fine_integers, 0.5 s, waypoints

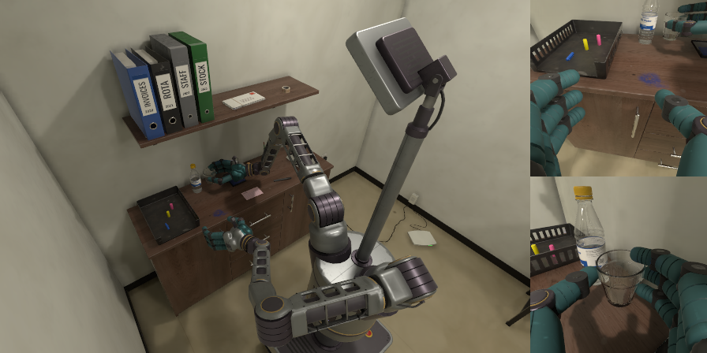R 169 -1039 93, 79 -58 -17, -59 -81 0, 75, tips 0 -49 231, 37 31 232, 0 54 235, -37 45 234. L 342 -624 83, 15 -92 -35, -99 -16 -1, 127, tips 0 79 232, 37 -77 235, 0 -77 235, -37 -77 235. Camera 723 282 1263, -46 -61 -65, -81 58 2
16931,-103935,9303,20327,-6659,17074,7466,0,-4902,23123,3685,3086,23160,0,5394,23517,-3685,4495,23426,34164,-62437,8269,16050,-13700,11201,12720,0,7898,23232,3685,-7652,23472,0,-7652,23472,-3685,-7652,23472

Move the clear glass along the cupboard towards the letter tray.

17549,-90517,10585,19206,-8005,16282,6013,0,-2308,22434,3685,3069,23166,0,2935,23082,-3685,2953,23097,34153,-62455,8260,16061,-13703,11200,12744,0,7899,23241,3685,-7688,23472,0,-7688,23472,-3685,-7688,23472
